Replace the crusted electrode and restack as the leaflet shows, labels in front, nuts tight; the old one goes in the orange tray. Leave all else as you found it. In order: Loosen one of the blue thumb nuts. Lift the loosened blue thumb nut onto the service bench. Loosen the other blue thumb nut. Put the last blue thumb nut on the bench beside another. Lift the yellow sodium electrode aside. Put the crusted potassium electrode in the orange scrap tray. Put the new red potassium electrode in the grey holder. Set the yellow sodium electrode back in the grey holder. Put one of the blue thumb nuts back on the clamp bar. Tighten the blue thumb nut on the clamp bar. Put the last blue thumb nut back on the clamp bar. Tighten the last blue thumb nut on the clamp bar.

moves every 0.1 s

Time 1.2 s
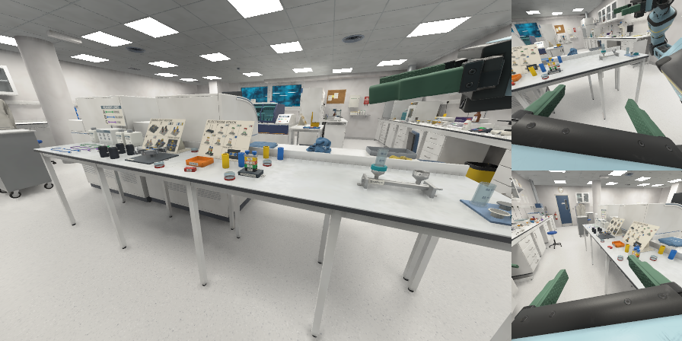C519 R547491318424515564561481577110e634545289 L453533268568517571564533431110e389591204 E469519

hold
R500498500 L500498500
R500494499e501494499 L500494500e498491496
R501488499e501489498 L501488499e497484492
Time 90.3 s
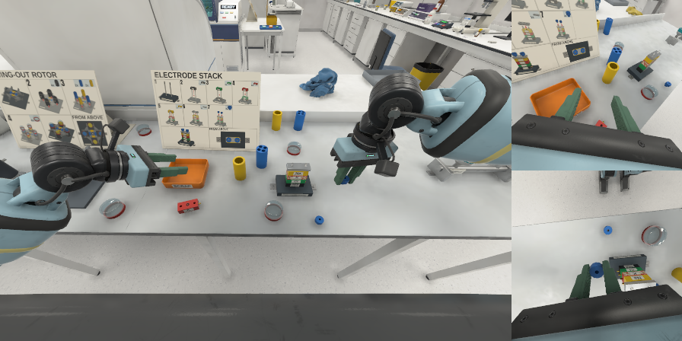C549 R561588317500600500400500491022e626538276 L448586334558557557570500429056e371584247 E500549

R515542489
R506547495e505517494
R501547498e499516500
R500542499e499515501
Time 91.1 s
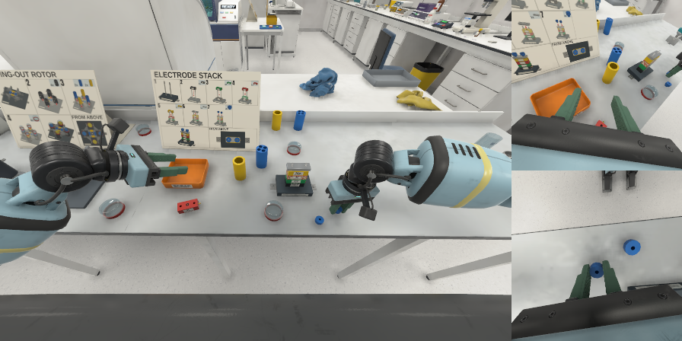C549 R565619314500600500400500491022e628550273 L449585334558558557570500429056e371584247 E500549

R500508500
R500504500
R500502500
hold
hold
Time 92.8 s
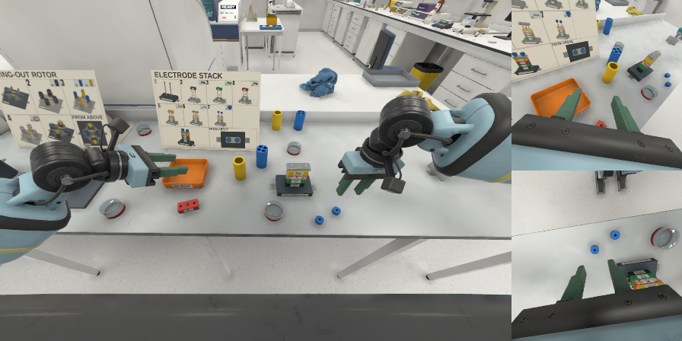C549 R564591316494600500400494500047e630540271 L449586334558557557570500429056e371584247 E500549

R486465517496533518500
R483479521493539522500
R482491522488542525500e504506495
R481498523485542525500
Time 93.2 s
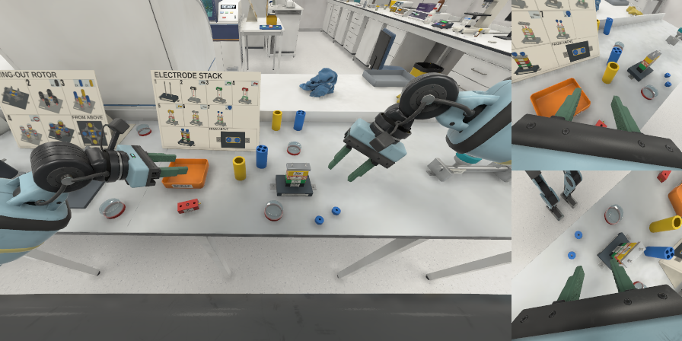C549 R557583324461592500424468557048e631540270 L448586334558558557570500429056e371584247 E500549

R482501523481541525500
R482504523477539526500
R483504522475535525500
R484504521474531523500
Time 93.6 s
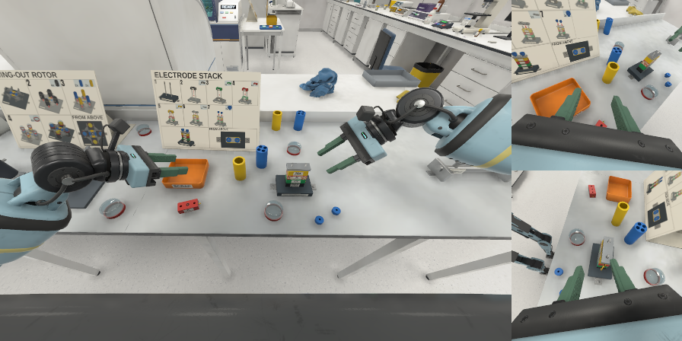C549 R549584334430572502480478595048e631547270 L448586334558558557570500429056e371584247 E500549

R487503517477524519500
R491502513482517515500e497508503
R494501508489510509500
R497501503496504504500
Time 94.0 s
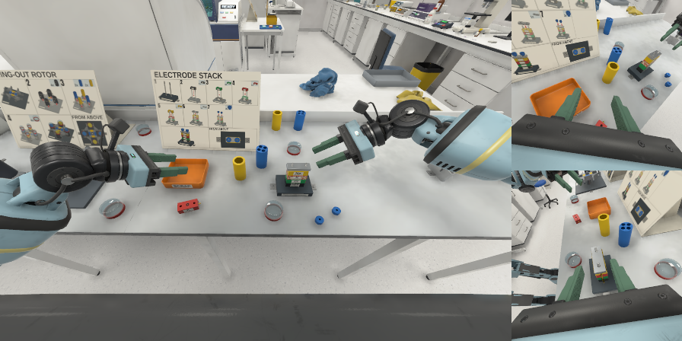C549 R546585339418558503504500600048e629551271 L449586334558558557570500429056e371584247 E500549

hold
R501500500500500500500
hold
R500500500
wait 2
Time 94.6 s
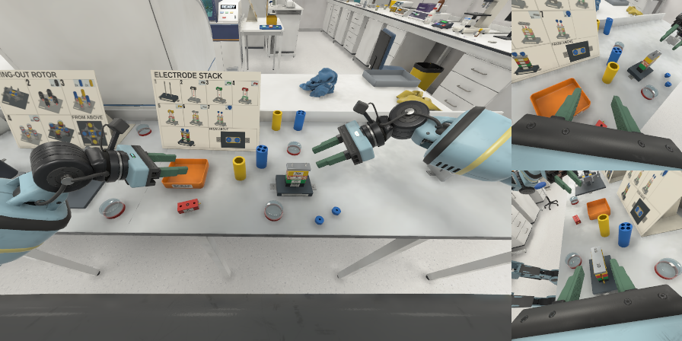C549 R546585339418557503504500600048e629551271 L449586334558558557570500429056e371584247 E500549

R495504500
R490509500500499500500
R483516500
R479520501
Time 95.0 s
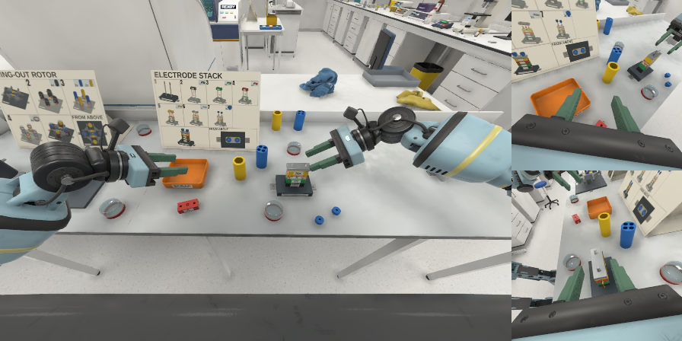C549 R540590339418557502503500600048e627553273 L449586334558558557570500429056e371584247 E500549

R478522500
R482520500
R487516500
R492510500500500500500
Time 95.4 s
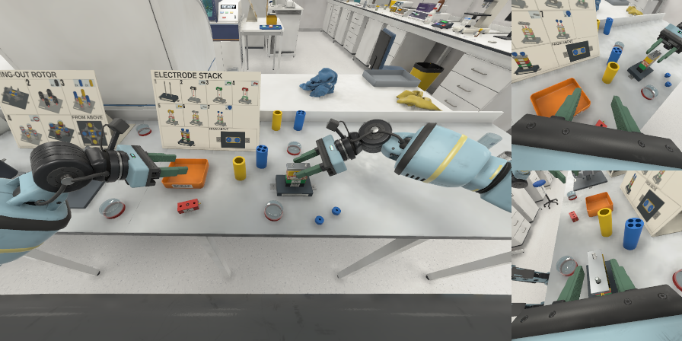C549 R533597340418557502503500600048e623557276 L449586334558558557570500429056e371584247 E500549

R496506499
R500502500
hold
hold
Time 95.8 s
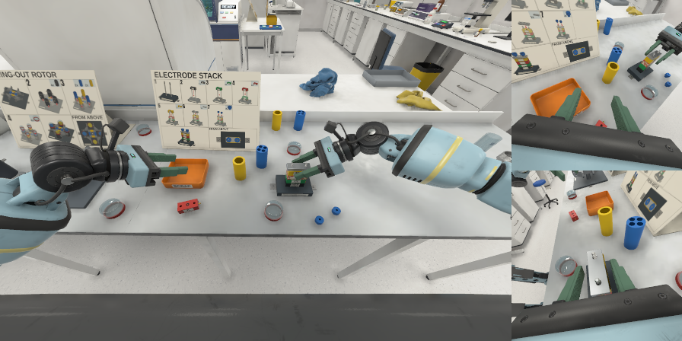C549 R533598340418557502503500600048e623558277 L449586334558558557570500429056e371584247 E500549

R500500500500500500460
R500500500500500500460
R500500500500500500460
hold
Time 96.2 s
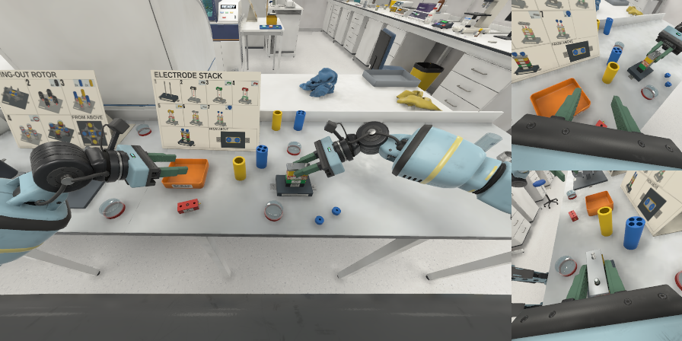C549 R533598340418557502503500600029e623558277 L449586334558558557570500429056e371584247 E500549

R500499499 L502500500500501500492
R500492500 L510500501500503500500
R500484500 L521499502500506501500
R500476500 L534499503499510501500
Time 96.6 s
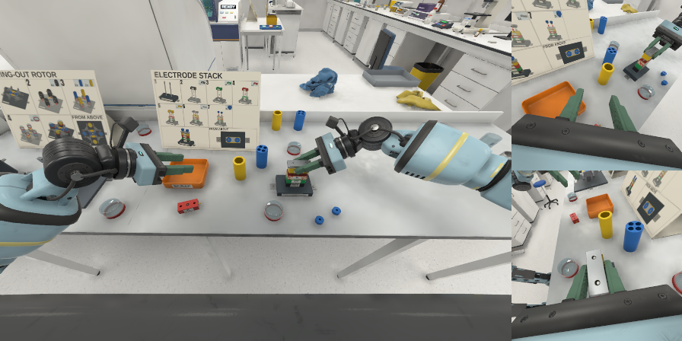C549 R533594340418557502503500600029e623556277 L455586334562558553565500424048e373585251 E500549

R500473500 L544500503499513501500
R500475500 L549500504499514502500
R500479500 L551499504498515502500
R502482500500501500500e502488500 L552498504498516502500
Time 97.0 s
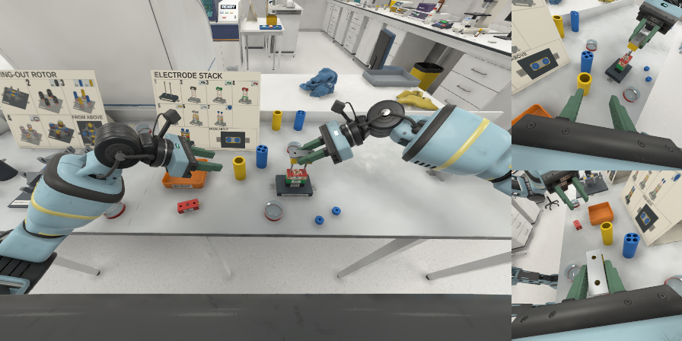C549 R533584340418557502503500600029e624552277 L477585336570561537547499412048e387589267 E500549

R505483501500503500500 L552499504499516502500
R512487502500508501500 L552499504500516502500
R520493502500513501500 L551499504500515502500
R525497502500517500500 L552498504499515502500
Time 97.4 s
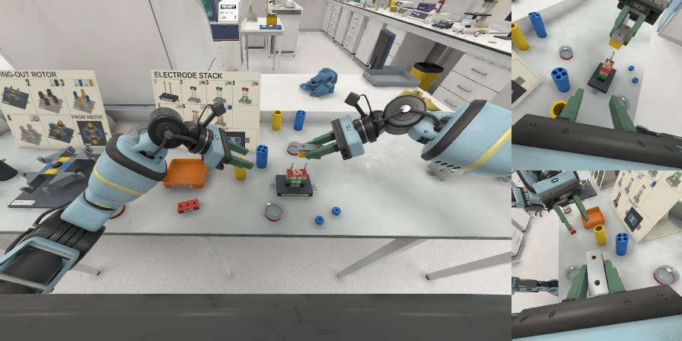C549 R539579340419557514518500598029e629548272 L500585338575564519525500403048e404587282 E500549

R527499502500518500500 L551498504499515502500
R527500503500518500500 L549499504500515502500
R528501503500518500500 L545499504500514502500
R528501502500518500500 L536499503500511502500
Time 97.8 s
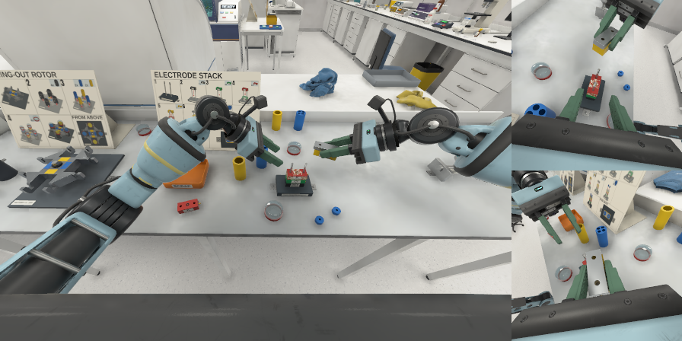C549 R551579342426557536544500590029e636546261 L521585339575566501502499400048e423581292 E500549

R528500501500518500500 L526499502500507501500
R528500501500518500500 L513500501501504500500
R528501502500518500500
R528500502500518500500
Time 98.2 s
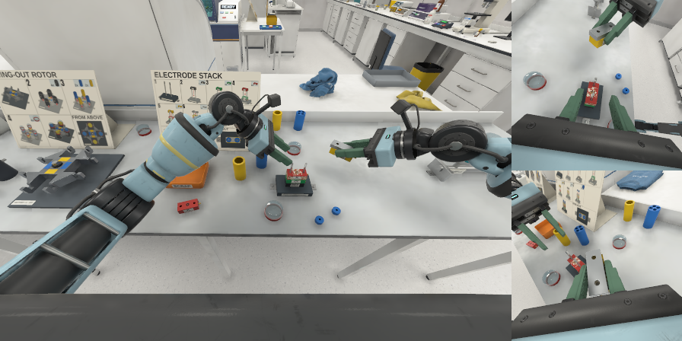C549 R564580342439557555567500574029e641544251 L526585340574567498497500400048e430579295 E500549

R528501501500518500500 L500500500
R527500501500518500500
R526501501500516500500
R521501501500513500500
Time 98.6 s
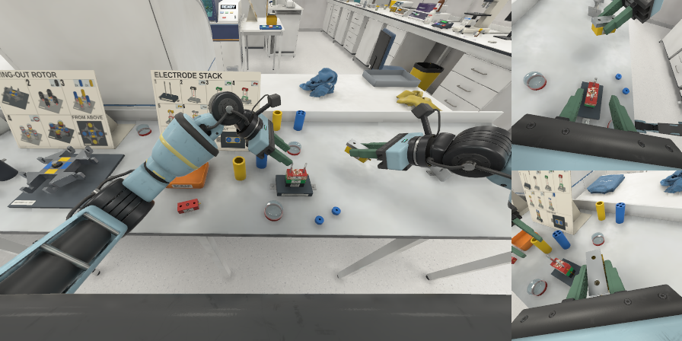C549 R576580343455557569583500555029e644543243 L526585340574567498497500400048e430579295 E500549

R515501500500510500500
R508500500
hold
hold
hold
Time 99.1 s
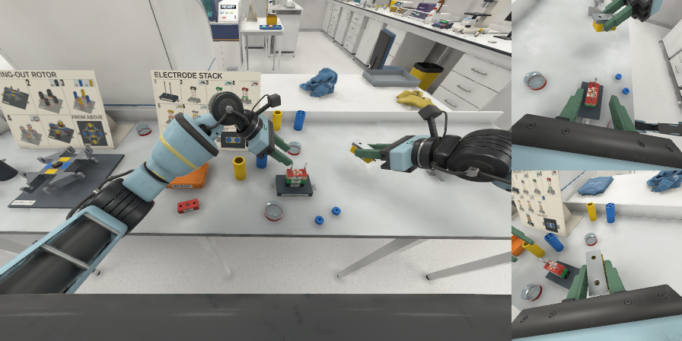C549 R579580343459557571587500549029e645543240 L526585340574567498497500400048e430579295 E500549

L504506501
L510514502500499501500
L517524502
L520531502
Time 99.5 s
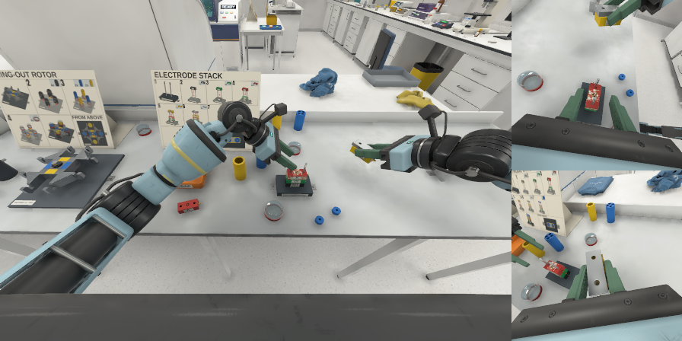C549 R579580343459557571587500549029e645543241 L531593340574568498498500400048e433580294 E500549

L518533502
L515530501e514513493
L510524500
L506516500
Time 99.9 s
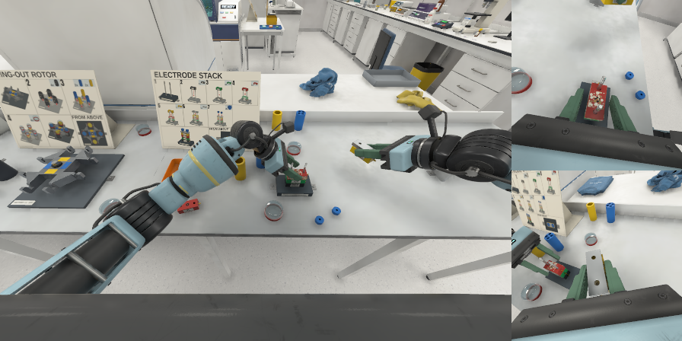C549 R579580343459557571587500550029e645543241 L537604340574568498498500400048e439585292 E500549

L503507500
hold
L500500500
hold
L500500500501500501460
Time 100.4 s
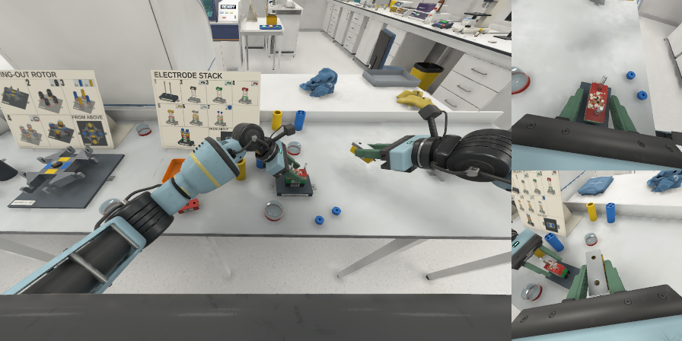C549 R579580343459557571587500550029e645543240 L537605340574568499498500400048e440586291 E500549

L500500500501500501460
L500500500500500500460
L500500500499500500469
L500498500
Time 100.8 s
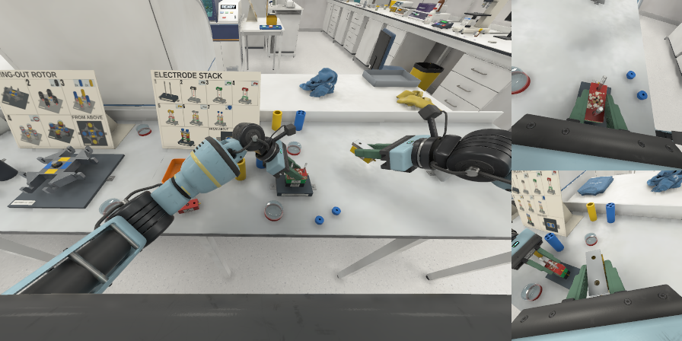C549 R579580343459557571587500550029e645543241 L537605340573568499498500400029e440586292 E500549

L500489500
L500478500
L500469500
L500466500
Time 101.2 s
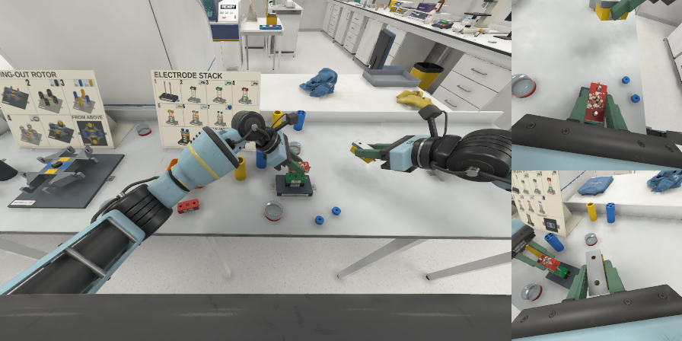C549 R579580343459557571587500550029e645543241 L537595340573568499498500400029e440582294 E500549

L500467500
L500473499
L499478499
L495482500501499499500
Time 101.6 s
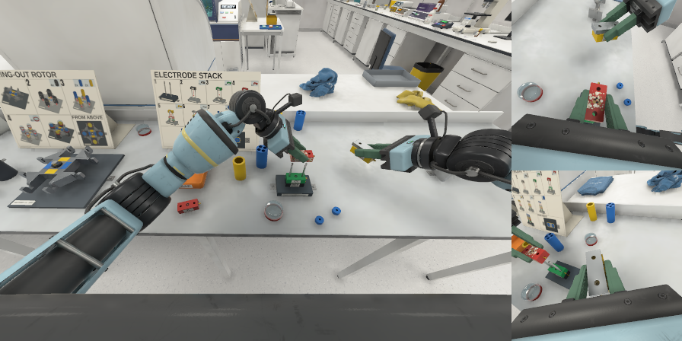C549 R579580343459557571587500550029e645543241 L537584340573568499498500400029e440576297 E500549

L480488501500497500500
L464493502500495500500
L454496502500495500500e465509492
L450499502500494500500
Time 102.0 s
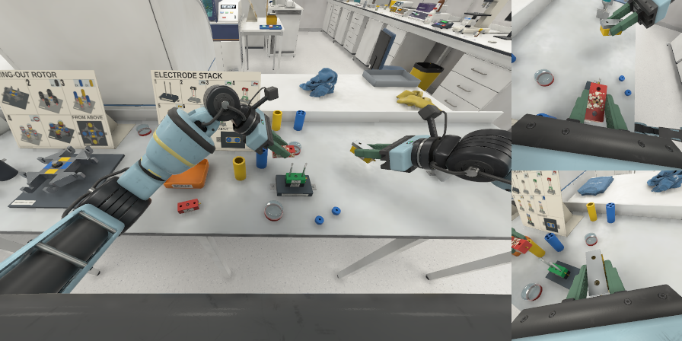C549 R579580343459557571587500550029e645543241 L521581341573568505506501400029e429578295 E500549

L449501503499494500500
L449502503499494500500
L449500503500493500500
L449500502500493500500
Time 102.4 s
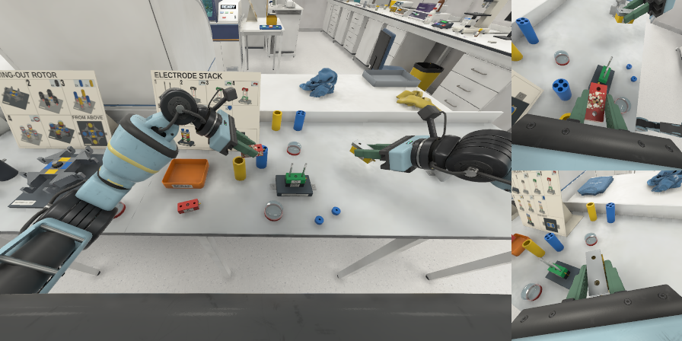C549 R579581343459557571587500550029e645543241 L498581343573568513517501401029e411581289 E500549

L449500502500494500500
L449500503500494500500
L449500502499493500500
L449500502499493501500
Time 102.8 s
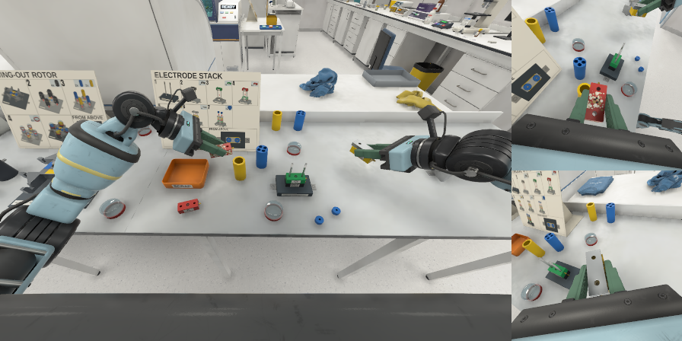C549 R579581343459557571587500550029e645543241 L476581344571568519526500404029e396581281 E500549

L449501503500494501500
L448502503500494500500e473499477
L449506503500493500500
L450511503500493500500
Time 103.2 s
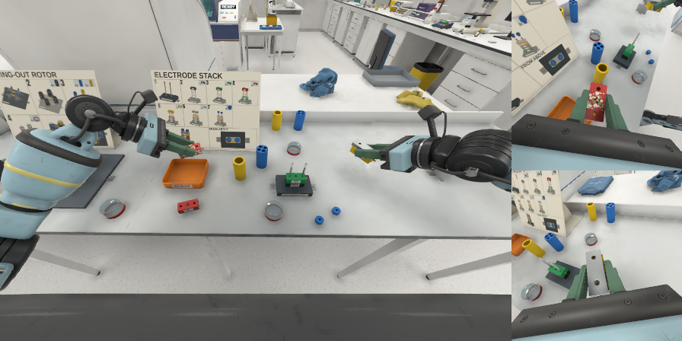C549 R579580343459557571587500550029e645543241 L453583345569568527536500407029e383580271 E500549

L452516503500493500500
L454521503500493500500
L459525502500493500500
L465525502500494500500
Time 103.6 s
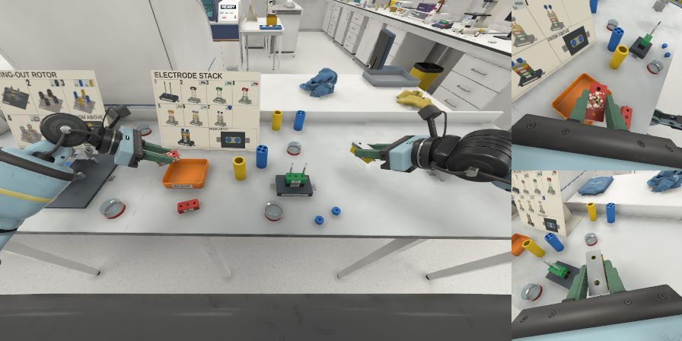C549 R579580343459557571587500550029e645543241 L434593346566567533545500411029e375580260 E500549

L474520502499496500500
L484514501499497500500
L492507501500498501500
hold
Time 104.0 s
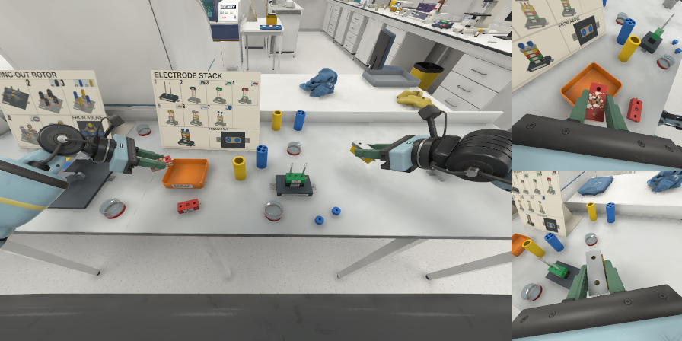C549 R579580343459557571587500550029e645543241 L427598347564568536549500413029e373580255 E500549

L500500500
hold
hold
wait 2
L507503504
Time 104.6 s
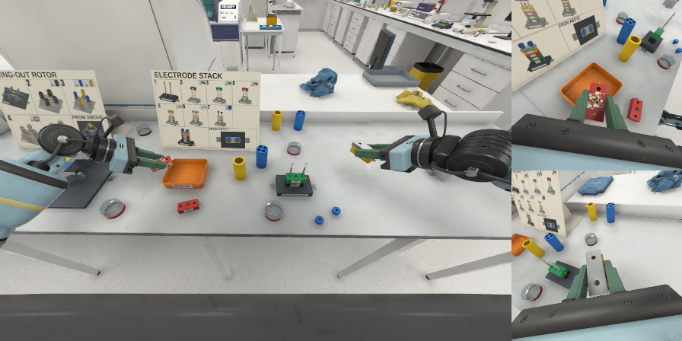C549 R579580343459557571587500550029e645543241 L428598347564568536549500413029e372580255 E500549

L514508509
L522516515
L527523519
L522532515
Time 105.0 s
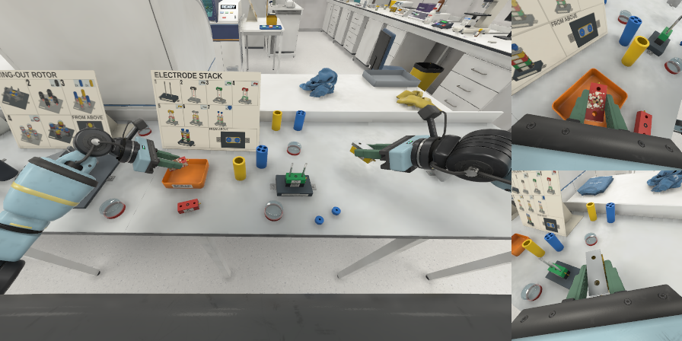C549 R579581343459557571587500549029e645543241 L438606354564568535548500412029e379585261 E500549

L511536507
L503532502
L500521501
L500514500
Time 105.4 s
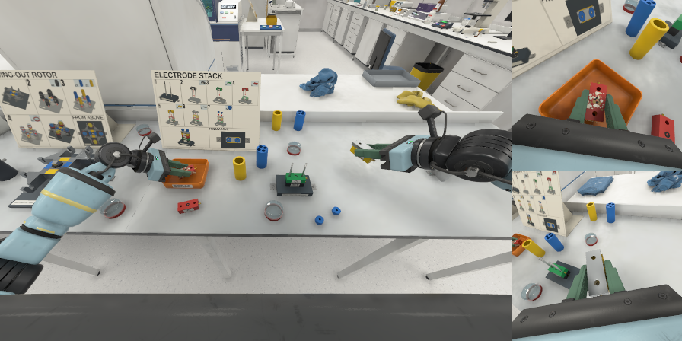C549 R579580343459557571587500550029e645543241 L439618355564568536549500413029e383590261 E500549

L500511500
L500506500
hold
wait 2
L500501499500500500515
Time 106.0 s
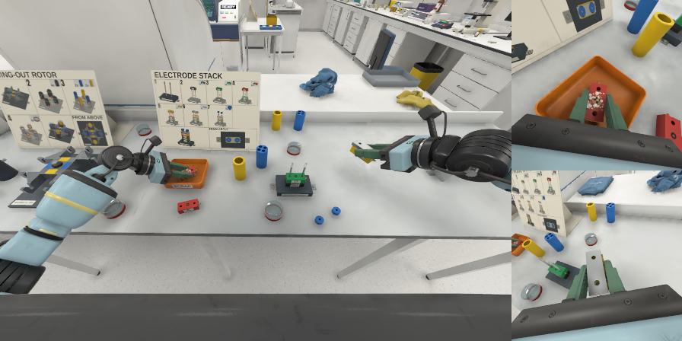C549 R579580343459557571587500550029e645543241 L439620355564568536549500413029e383591261 E500549

hold
hold
hold
L499499500
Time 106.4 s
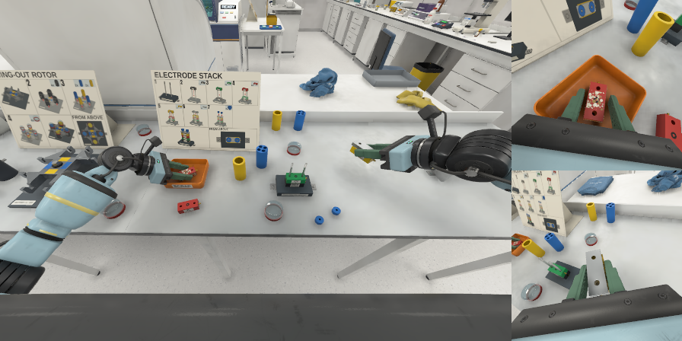C549 R579580343459557571587500550029e645543241 L439620354564568536549500413044e383591261 E500549

L499493500
L497485499
L495474497
L493465495
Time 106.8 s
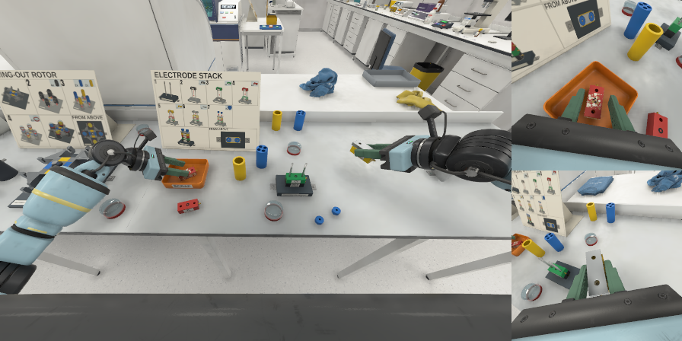C549 R579580343459557571587500550029e645543241 L438612354564568536549500413044e381588261 E500549

L488459493
L484460489499500500512e487485496
L483463481500502500500
L488472471500504500500
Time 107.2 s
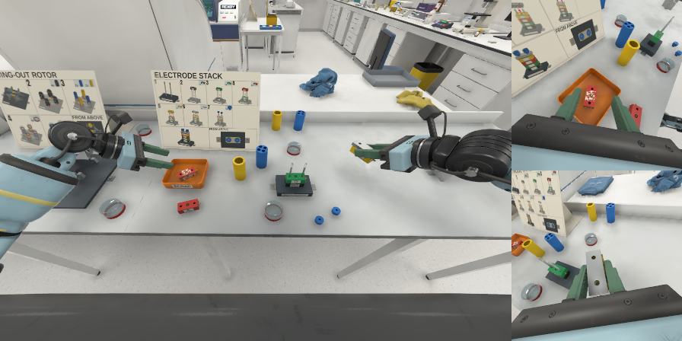C549 R579581343459557571587500550029e645543241 L431595347564568535547500412056e375582258 E500549

L500491464500506499500
L513511461500508499500
L521523462500509499500
L523525464500509499500
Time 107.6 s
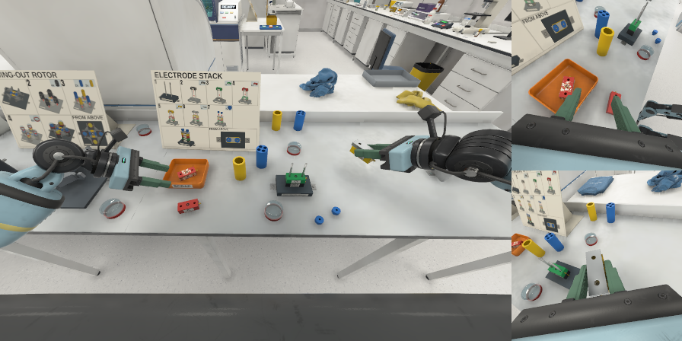C549 R579581343459557571587500550029e645543241 L437600331569567528537500407056e369581248 E500549

L522524466500508499500
L519521470500507500500
L514517477500505500500
L510512485500504500500
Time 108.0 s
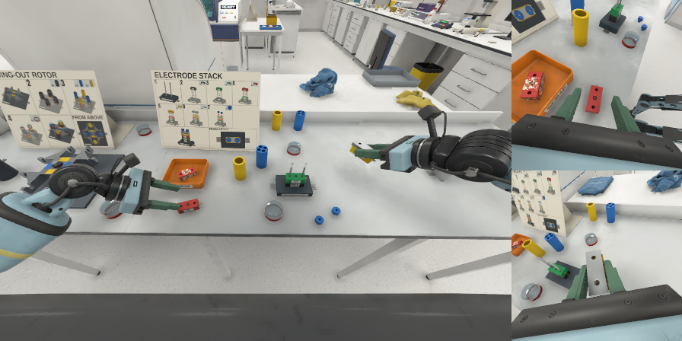C549 R579581343459557571587500550029e645543241 L444609319571567522529501404056e368583241 E500549

L505506492
hold
hold
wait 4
L501506503
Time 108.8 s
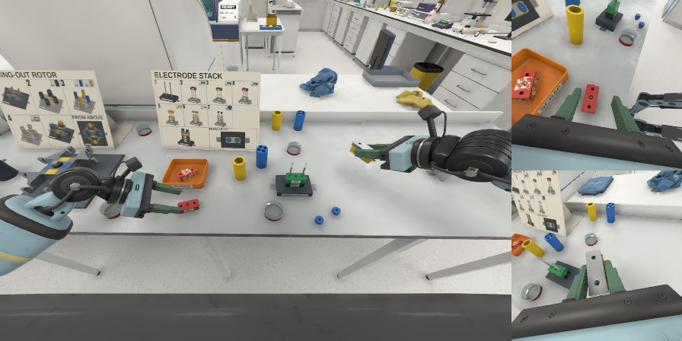C549 R579581343459557571587500550029e645543241 L445610318571567521527500404056e368583240 E500549

L503513505
L506520507
L508523507500500499500
L507520505
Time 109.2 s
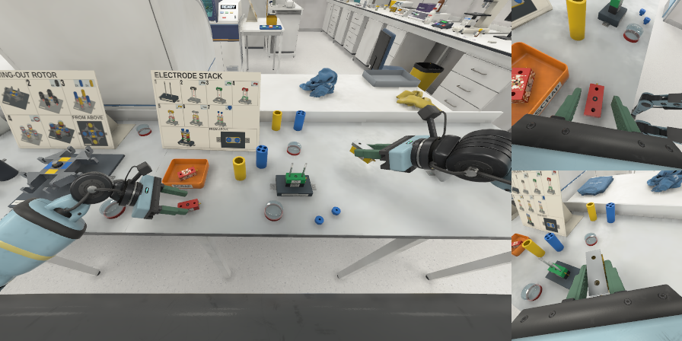C549 R579581343459557571587500549029e645543241 L447617321572567520527500404056e372588241 E500549

L506515502
L503507501
L501502500
hold
hold
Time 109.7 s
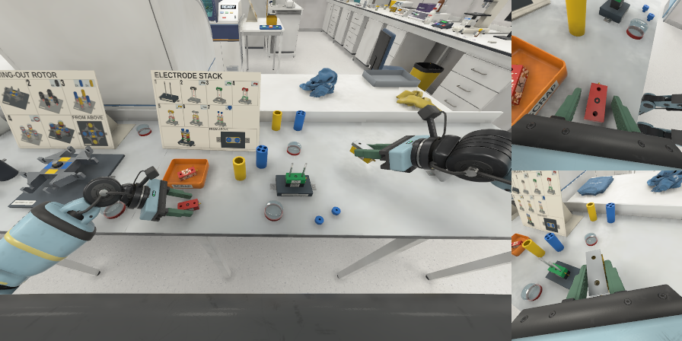C549 R579581343459557571587500550029e645543241 L449621321572566520527500404056e373590242 E500549

L500500500500500500460
L500500500500500500460
L500500500500500500460
L500500500500500500465
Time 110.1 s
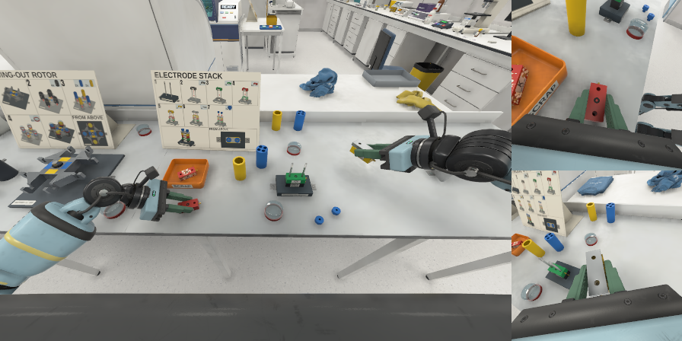C549 R579581343459557571587500550029e645543241 L449621321572566520527500404029e373590242 E500549

hold
hold
L500497500
L500491500
L503481500
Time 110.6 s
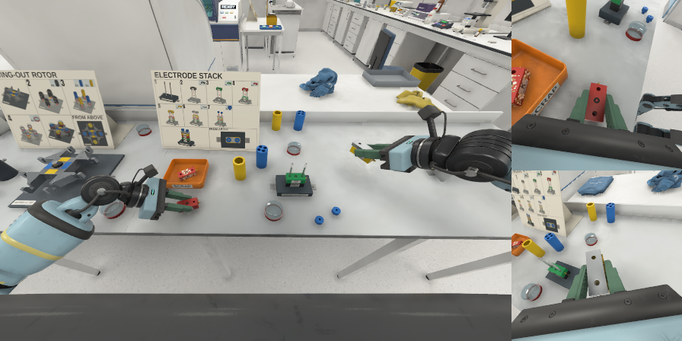C549 R579581343459557571587500550029e645543241 L449619321572566520527500404029e373590242 E500549

L509472500500501500500
L520471501500502501500
L534476502500503500500
L542482503500504500500
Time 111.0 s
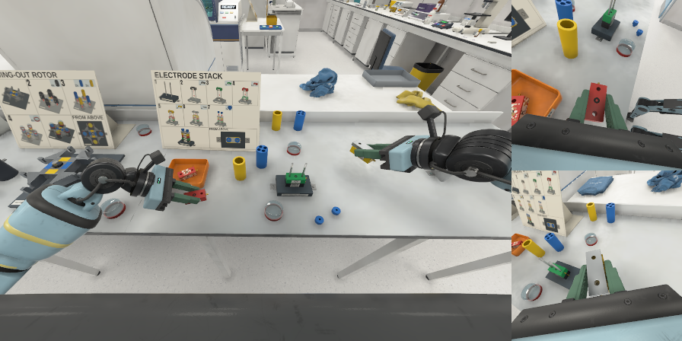C549 R579581343459557571587500549029e645543241 L460607322572567518524500403029e376589250 E500549

L544486504500505500500
L543487503500505500500
L543487503500504500500
L543487503500504500500
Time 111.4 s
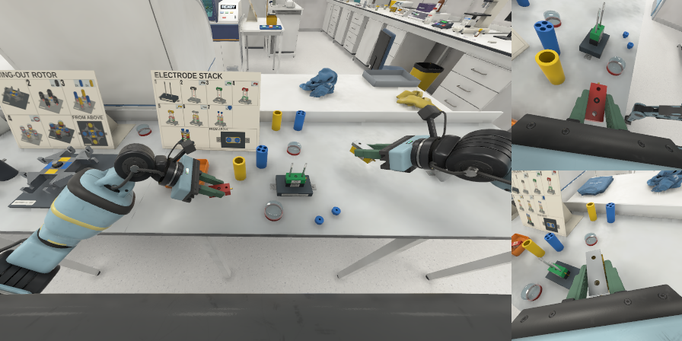C549 R579581343459557571587500549029e645543241 L480601323573567513517500401029e387593263 E500549

L543488503500504500500
L543488503500504500500
L543488503500504500500
L543487503501504500500e536499525
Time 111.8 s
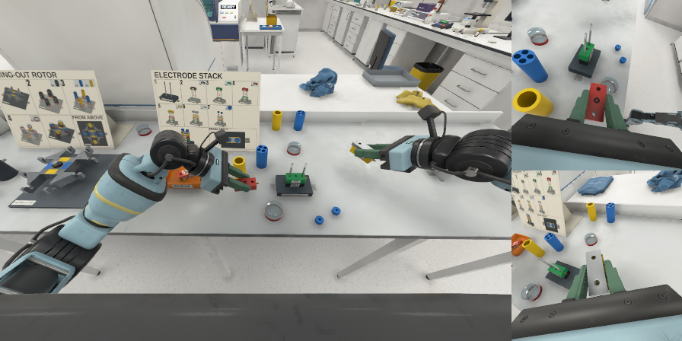C549 R579581343459557571587500549029e645543241 L499596325573567508510500401029e402593276 E500549

L542487503501504500500e537498523
L543487503500504500500
L543487504500504500500
L543488503500504500500
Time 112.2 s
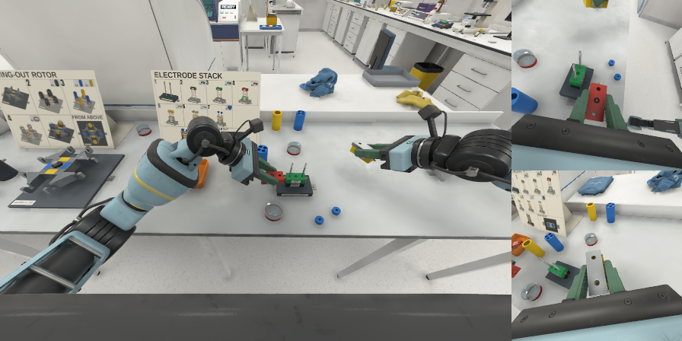C549 R579580343459557571587500549029e645543241 L518591326574568503504500400029e418590285 E500549

L542488503500504500500
L537489503501504500500
L529491502501503500500
L519494501
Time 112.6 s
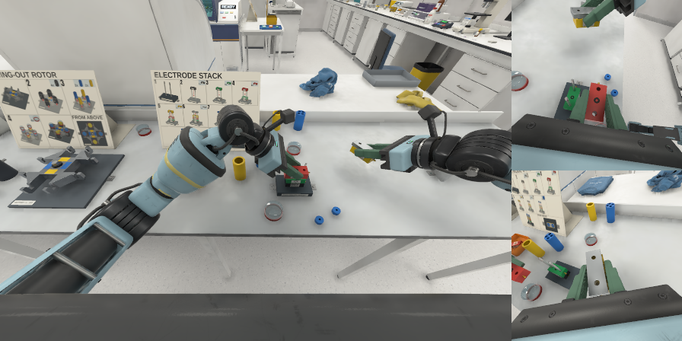C549 R579580343459557571587500549029e645543241 L533586327573568499499501400029e432585292 E500549

hold
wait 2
L500500500
hold
hold
